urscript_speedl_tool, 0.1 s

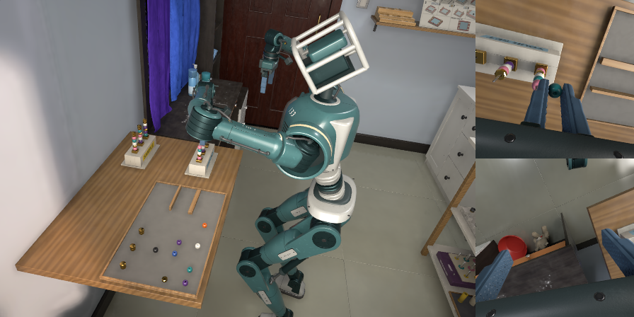R 187 583 1435, 0 100 0, -34 0 -94, 110. L -65 709 1132, 1 100 -1, -16 -1 -99, 16. Base. Camera 883, 6 57 82, 100 -10 0

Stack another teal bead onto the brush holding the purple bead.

speedl(in_tool([0.000, 0.000, 0.000, 0.00, 0.00, 0.00]), a=5) # right
rq_move(0) # right
speedl(in_tool([-0.044, -0.181, -0.004, 0.00, 0.00, 0.00]), a=5) # left
rq_move(227) # left
set_base([0.000, 0.000, 0.00])
